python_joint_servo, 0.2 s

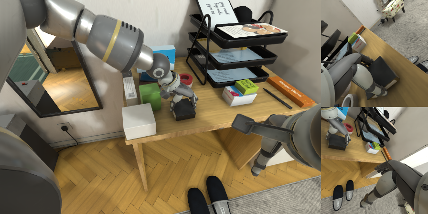R joints 124 33 -76 140 -124 109 -84, 577 -44 896, 0 0 -100, 100 0 0, 81, tips 13 -10 103, 18 89 104, 3 90 105, -11 90 102, -24 88 86. L joints -26 132 41 105 94 -20 6, 719 183 764, -2 2 -100, -70 72 3, 75, tips 14 3 104, 18 -88 105, 3 -82 105, -11 -81 102, -24 -81 89. Torso joints 78. Camera 352 44 1157, 59 38 -71, 55 -84 0
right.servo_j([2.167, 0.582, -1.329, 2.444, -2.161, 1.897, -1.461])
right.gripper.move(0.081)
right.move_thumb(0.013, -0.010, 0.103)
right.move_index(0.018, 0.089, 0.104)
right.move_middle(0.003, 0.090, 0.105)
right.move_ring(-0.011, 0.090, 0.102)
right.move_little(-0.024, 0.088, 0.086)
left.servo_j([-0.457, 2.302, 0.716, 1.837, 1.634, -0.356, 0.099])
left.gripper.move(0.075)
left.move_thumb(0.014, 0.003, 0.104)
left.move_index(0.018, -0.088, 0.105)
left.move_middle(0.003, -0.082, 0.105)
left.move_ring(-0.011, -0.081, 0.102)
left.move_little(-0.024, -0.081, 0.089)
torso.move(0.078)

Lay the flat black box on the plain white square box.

left.servo_j([-0.457, 2.302, 0.716, 1.836, 1.635, -0.357, 0.099])
left.gripper.move(0.058)
left.move_thumb(0.012, -0.009, 0.106)
left.move_index(0.018, -0.083, 0.106)
left.move_middle(0.003, -0.079, 0.105)
left.move_ring(-0.011, -0.079, 0.102)
